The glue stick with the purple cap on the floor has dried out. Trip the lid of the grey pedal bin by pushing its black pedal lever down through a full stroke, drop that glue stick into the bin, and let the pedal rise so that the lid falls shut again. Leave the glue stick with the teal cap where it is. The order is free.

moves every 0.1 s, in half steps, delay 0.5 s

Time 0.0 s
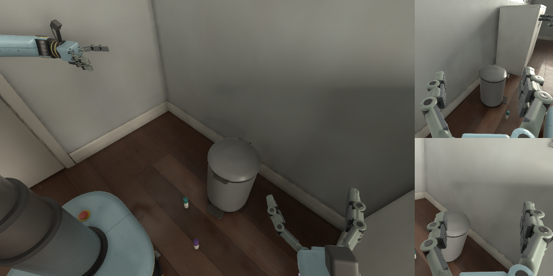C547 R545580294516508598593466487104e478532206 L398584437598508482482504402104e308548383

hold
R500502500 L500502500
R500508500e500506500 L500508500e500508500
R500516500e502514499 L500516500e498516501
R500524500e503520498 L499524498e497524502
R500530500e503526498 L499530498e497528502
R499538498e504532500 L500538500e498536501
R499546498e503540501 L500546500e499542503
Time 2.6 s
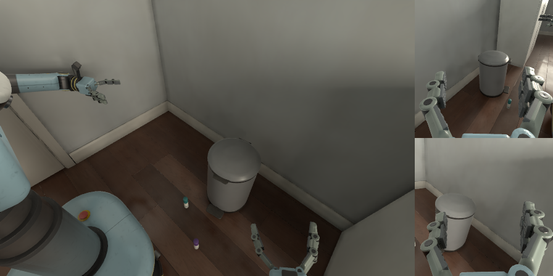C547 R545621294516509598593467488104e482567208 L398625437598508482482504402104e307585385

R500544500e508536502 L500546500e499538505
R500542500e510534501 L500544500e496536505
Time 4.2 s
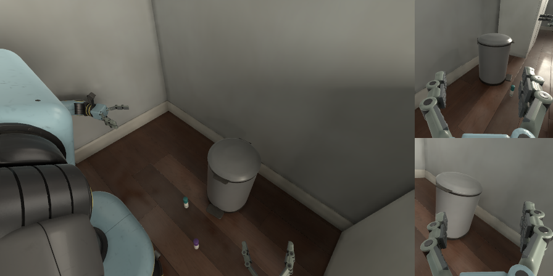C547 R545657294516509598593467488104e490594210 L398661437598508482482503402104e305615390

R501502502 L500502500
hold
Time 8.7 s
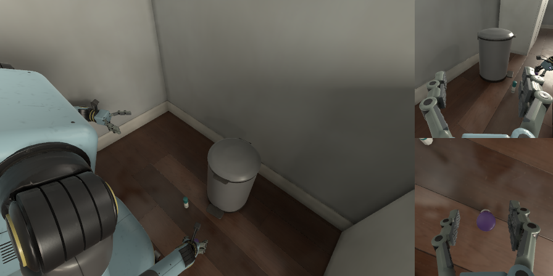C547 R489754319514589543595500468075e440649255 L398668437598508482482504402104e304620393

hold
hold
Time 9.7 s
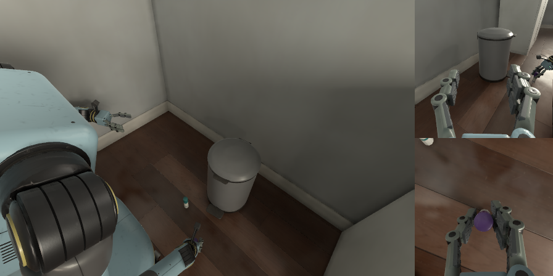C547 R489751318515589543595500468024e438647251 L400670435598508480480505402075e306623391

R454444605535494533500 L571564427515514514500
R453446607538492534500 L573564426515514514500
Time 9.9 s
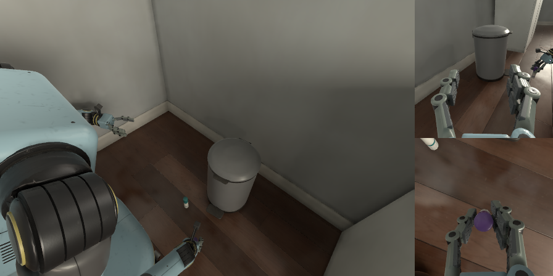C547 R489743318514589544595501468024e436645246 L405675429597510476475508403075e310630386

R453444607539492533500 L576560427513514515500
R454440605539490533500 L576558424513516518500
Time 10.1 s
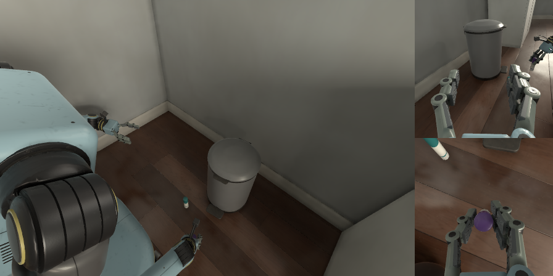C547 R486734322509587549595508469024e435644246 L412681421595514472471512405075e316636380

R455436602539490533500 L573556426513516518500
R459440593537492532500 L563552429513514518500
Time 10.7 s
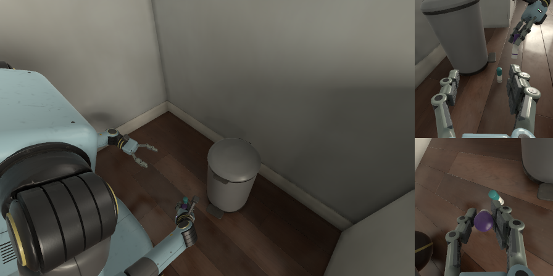C547 R472717354479561576587547486024e435649260 L435701398586532461454519413075e341650364

L505504493501502502500
hold
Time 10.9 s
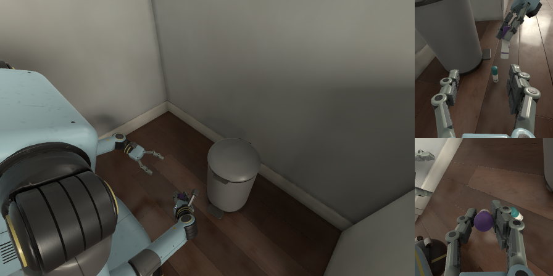C547 R468712363471549583582558494024e435650265 L441706390582539459449520416075e348652358

R500500500
L502502499
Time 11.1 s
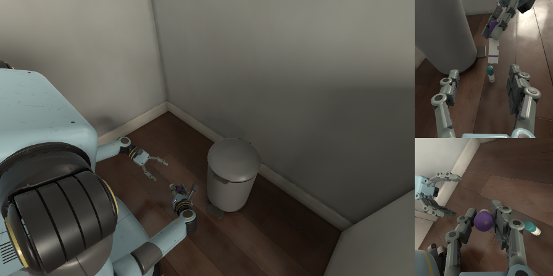C547 R465708369467539586577563500024e436651269 L446709385579543457445520419075e352652355

L517510490
L534520483
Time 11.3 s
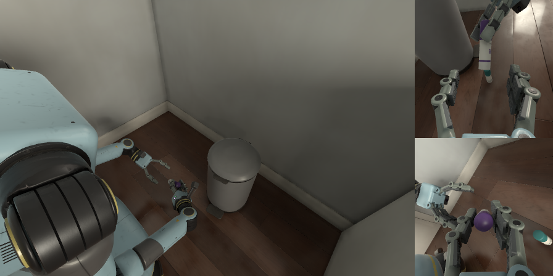C547 R465707371466536587575566502024e436651270 L447710384578545457444519419075e353652355

L543524478
L543524478
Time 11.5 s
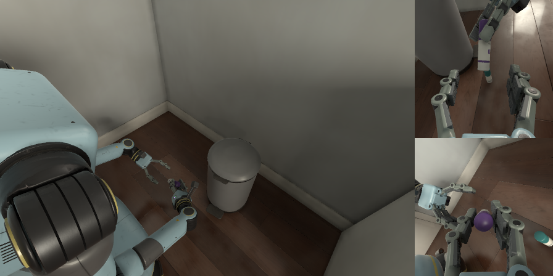C547 R465707371466536587575566503024e436651270 L447710384578545456444520420075e353652355

L538520478
L531514482
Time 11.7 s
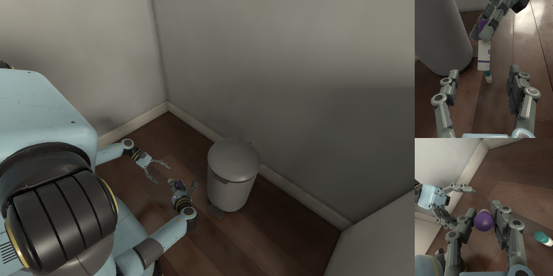C547 R465707371466536587575566502024e436651270 L447711383578545456444519420075e355652355

L517508490
hold
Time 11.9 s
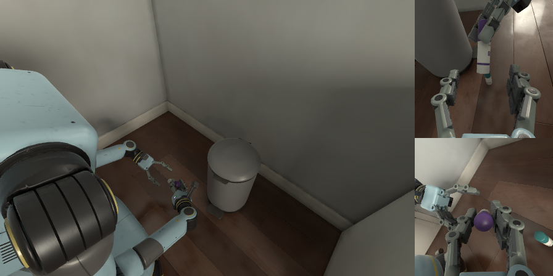C547 R465707371466536587575566502024e436651270 L451713381578545456444519420075e359653354

L500500500
hold
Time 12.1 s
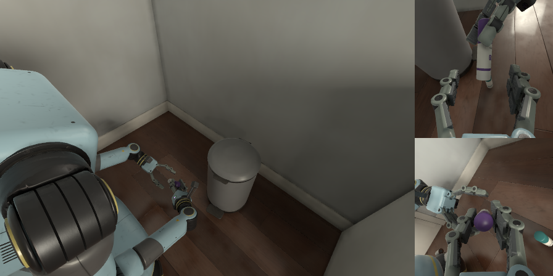C547 R465707371466536587575566502024e436651270 L456716379578545456444519420075e364653353

L500500500500500500460
L500498500500500500460
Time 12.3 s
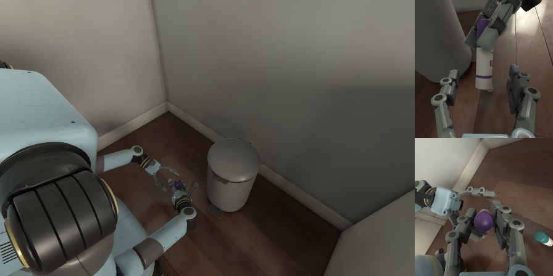C547 R465707371466536587575566502024e436651270 L459717377578545456444519420075e366653353

L500498500500500500460
L500498500500500500460
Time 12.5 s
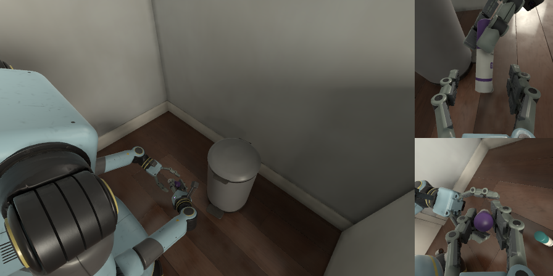C547 R465707371466536587575566502024e436651270 L459717377578545456444519420075e366653353

L500500500500500500460
hold
hold
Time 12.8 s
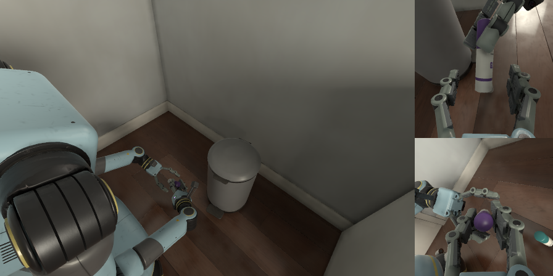C547 R465707371466536587575566502024e436651270 L459717377578545456444519420068e366653353

L500498500
hold
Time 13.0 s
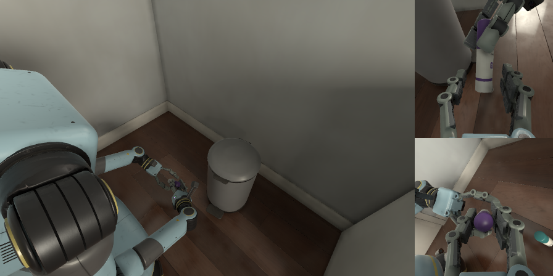C547 R465707371466536587575566502024e436651270 L459717377578545456444519420042e366653353

hold
R500500500500500500521
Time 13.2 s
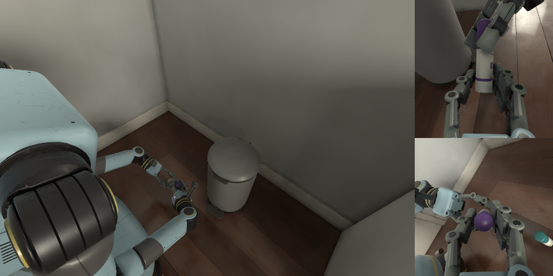C547 R465707371466536587575566502024e436651270 L459717377578545456444519420021e366653353

hold
hold
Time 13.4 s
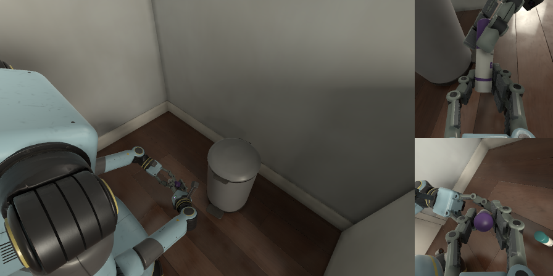C547 R465707371466536587575566503024e436651270 L459717377578545456444519420020e366653353

hold
hold
hold
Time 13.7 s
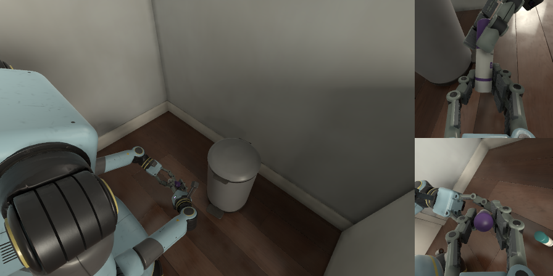C547 R465707371466536587575566503025e436651270 L459717377578545456444519420020e366653353

R505494488
R514488464
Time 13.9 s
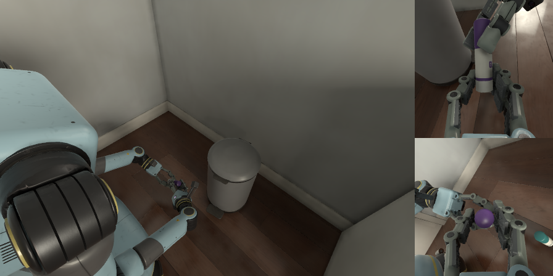C547 R465707371466536587575566503044e436651270 L459717377578545456444519420019e366653353

R533492449495508499500
R556506449485518497500
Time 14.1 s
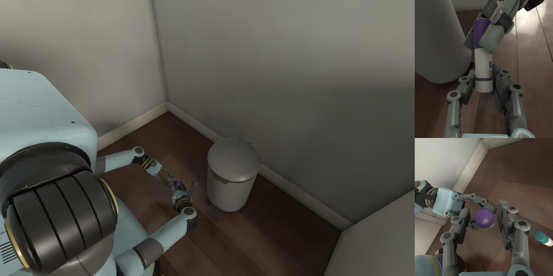C547 R465707371466536587575566503045e436651270 L459717377578545456444519420019e366653353

R573534467474530499500 L507488505499502498500
R586564490465542499500 L520466511496504498500
R592588500461548499500 L539438519495506496500
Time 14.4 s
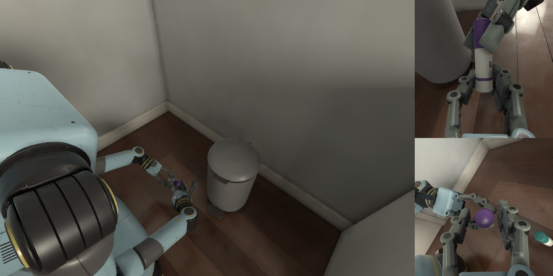C547 R465706370466536587575566502046e437651267 L459717377578545456444519420019e366653353

R593594502461550497500 L554416527493508495500
R594594495465550495500 L564402535491508496500
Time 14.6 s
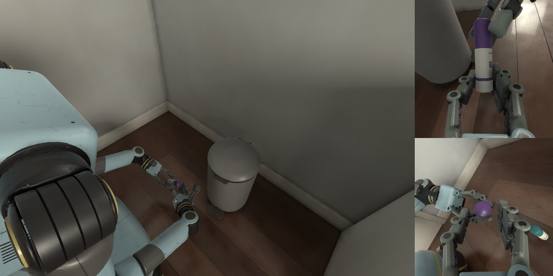C547 R469706364469539587576565498046e438650261 L459717377578545456444519420019e366653353

R595590492468550496500 L565396537491508496500
R590584492472548495500 L564392535492508498500
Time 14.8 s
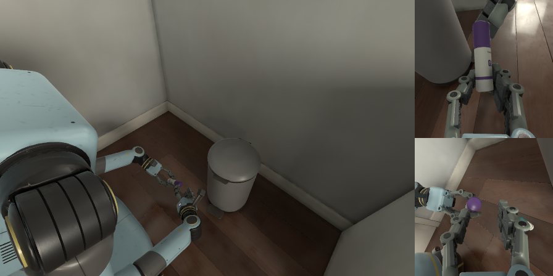C547 R478710361479548585575564483046e440650261 L460716378578545456443519420019e367653354

R579578494474542494500 L563390533492508498500
R563566494479534496500 L559394531494508497500
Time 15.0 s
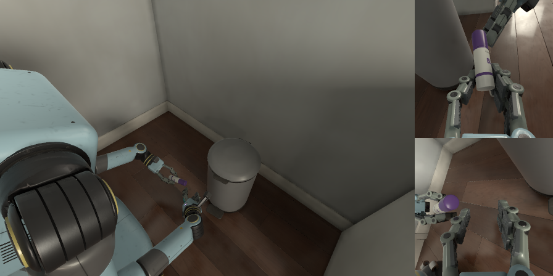C547 R487720361493559580570560462046e443652265 L464709380577543453442518421018e370653356

R547550494484526496500 L555404528495506499500
R528532496489516497500 L545418523495504499500
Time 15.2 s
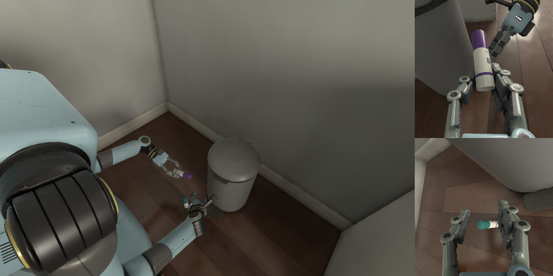C547 R497729361507568573563553443046e446653271 L471699384577540450440516422018e376653359

R512516500495508499500 L534438515496504498500
L519462510497502499500
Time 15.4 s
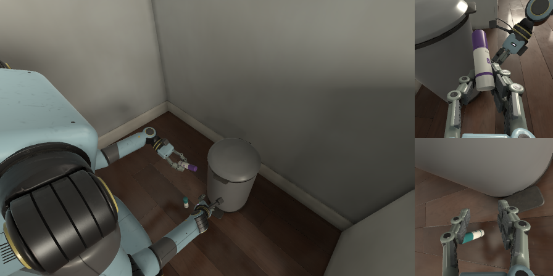C547 R506738360519575564553547429046e450653277 L478687387575538446438515423018e382652363

L509482504
R500498500 L503494501
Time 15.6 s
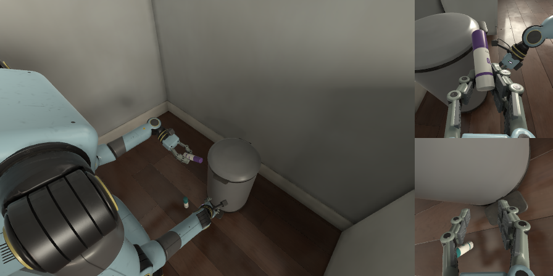C547 R512745359527578556546541421046e453653281 L484677391574537444436513424018e388650367

hold
hold
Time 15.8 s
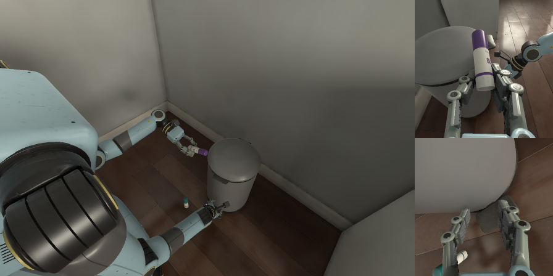C547 R515747358530580552542538418046e455653283 L489669393573536442435512425018e392649370

R501518502498504504460 L494498494499502498500
R505536504494506510460 L489498488496504498500
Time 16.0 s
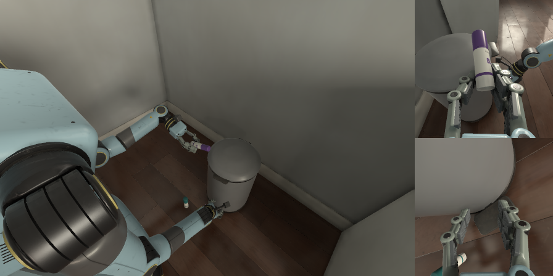C547 R515748358531580552542538417046e454653283 L490666394573535441434512425018e393648371

R505544504494506510460 L483496482494506497500
R504542502494506506466 L481494479493508495500
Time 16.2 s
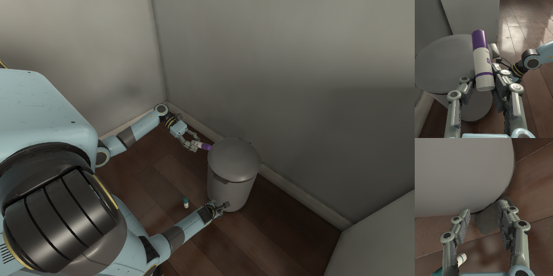C547 R515748358531580552542538417046e454653283 L491666394573535441435512425018e393648371

R501538502495506503500 L482496480494506497500
R498534504495504503500 L488498486495504499500
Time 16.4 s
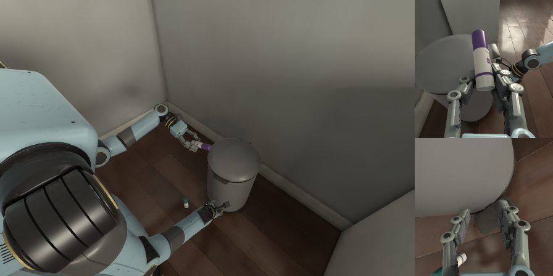C547 R515749358531580551541538417044e455653284 L490665393573535441434512426018e393648371

R497534502 L493498492
R497536502497500499500 L499500498499502498500
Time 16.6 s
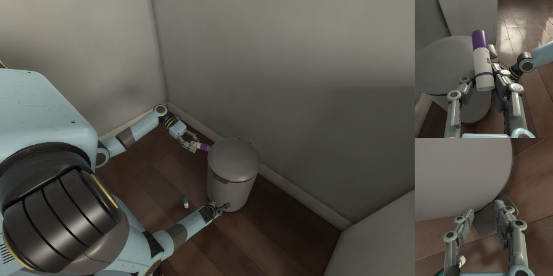C547 R516754359529583549537537415021e459653289 L489665392572533439433511427018e392649370

R496534500496502498500 L500500500
R496526500
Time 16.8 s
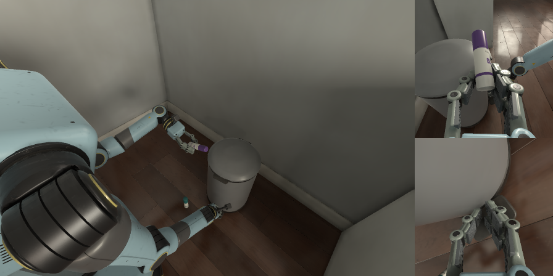C547 R516757359529584547535536414001e462652292 L487665389571530436431510428018e391649369

R496516500
hold
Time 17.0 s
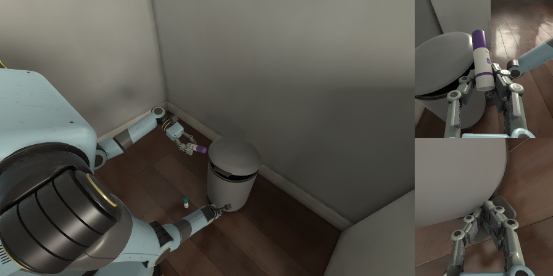C547 R516759359529585545534535413000e464651295 L486664389571529436431509428018e390649369

L501498502
L501500502
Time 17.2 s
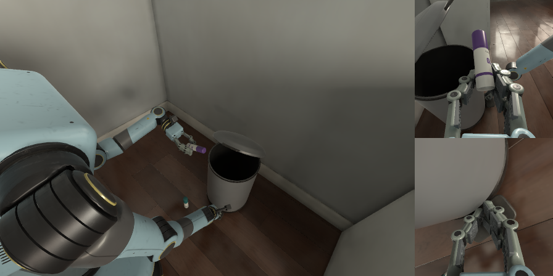C547 R516762359530585544534534412000e467650299 L486665389571529435431510429018e390649369

L504502502501498502500
L525508511500494504500
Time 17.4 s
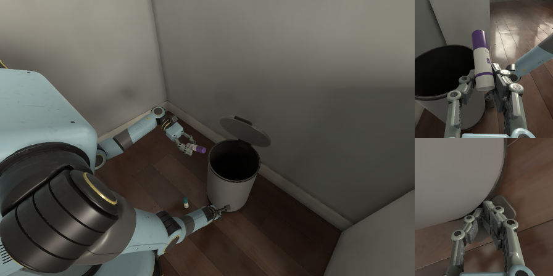C547 R516764359530585543534533412000e469649301 L486665389571529435431510429018e390649369

L551518521500488509500
L581530532501482513500
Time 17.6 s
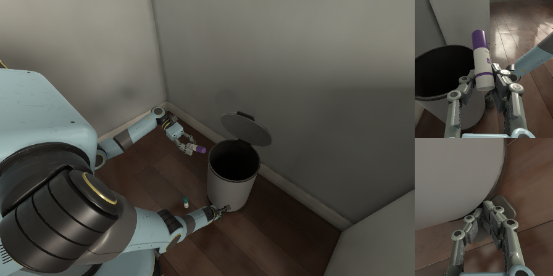C547 R516764359530585543534533412000e470649301 L486664389570529435430510429018e390649369

L599536536500476516500
L605538535501472518500
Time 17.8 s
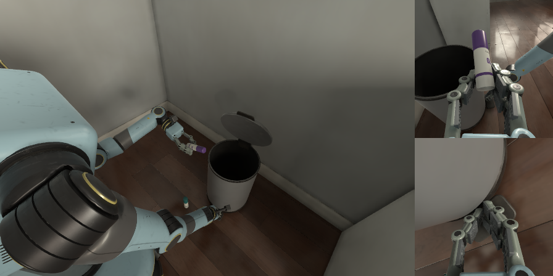C547 R516764359530585543534533412000e470649301 L486665389571529435431510429018e390649369

L596534528503472517500
L578528520505476513500
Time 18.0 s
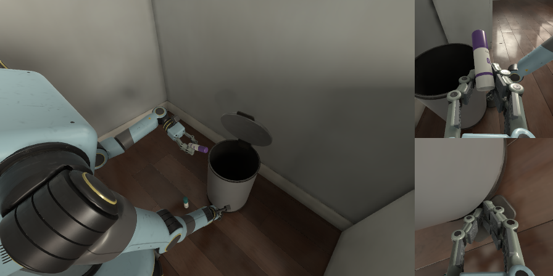C547 R516764359530585543534533412000e470649301 L491666391572531438433508426018e394648370

L556518514505482509500
L532510507503490505500
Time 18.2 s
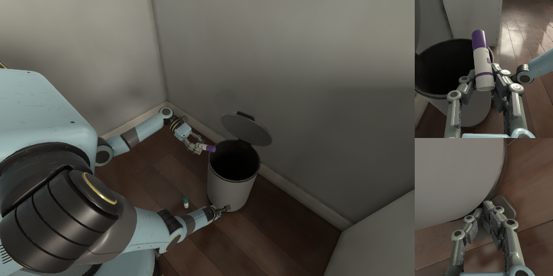C547 R516764359530585543534533412000e470649301 L501670395575535444439504421018e400645373

hold
L501500502501498502500
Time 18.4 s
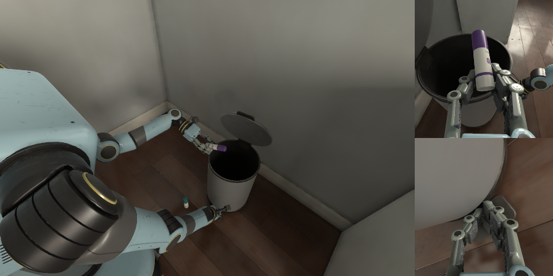C547 R516764359530585543534533412000e470649301 L511674398578540451446501416018e407642375

hold
L500500500
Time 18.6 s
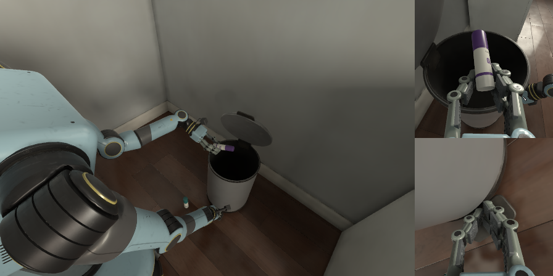C547 R516764359530585543534533412000e470649301 L517676399579543457452501413018e410639376

L500500500500500500540
L500500500500500500540
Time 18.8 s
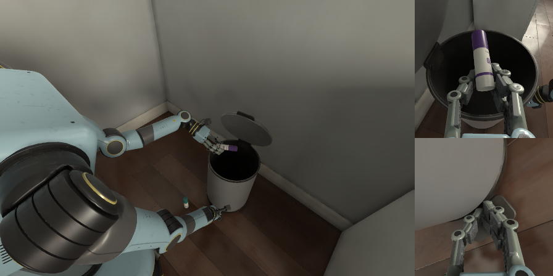C547 R516764359530585543534533412000e470649301 L519677400579544458453501412018e411638376

L500500500500500500540
L500500500500500500537
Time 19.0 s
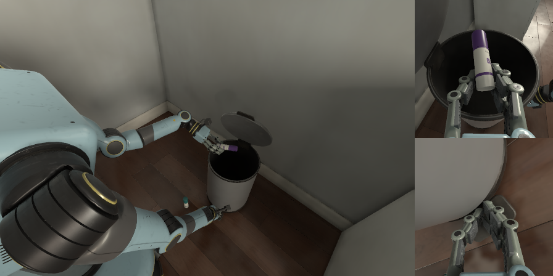C547 R516764359530585543534533412000e470649301 L519677400579545458453501412018e411639376

hold
hold
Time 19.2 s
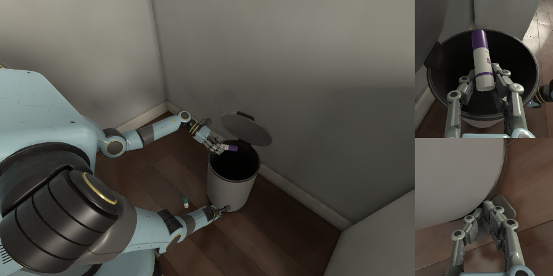C547 R516764359530585543534533412000e470649301 L519677400579545458453501412022e411639376

hold
hold
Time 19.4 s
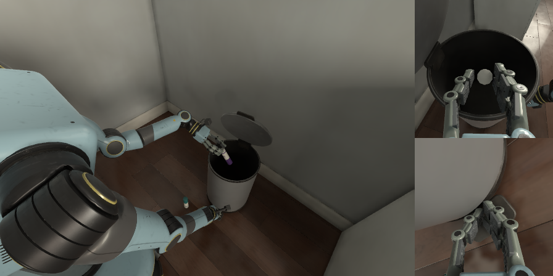C547 R516764359530585543534533412000e470649301 L519677400579545458453501412046e411639376

L497498499
L476488495497506495500
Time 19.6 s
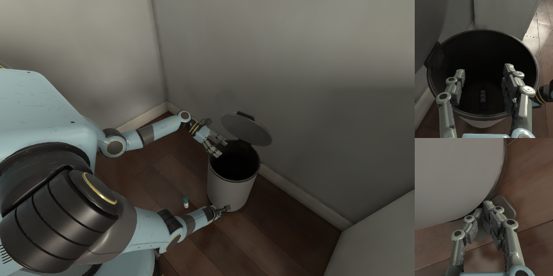C547 R516764359530585543534533412000e470649301 L519677400579545458453501412070e411639376

L450474489495512487500
L422460480492520482500
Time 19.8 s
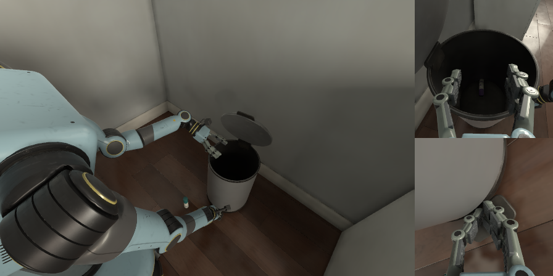C547 R516764359530585543534533412000e470649301 L519677400579545458453501412070e411639376

L407446470492522477500
L404444465493522476500
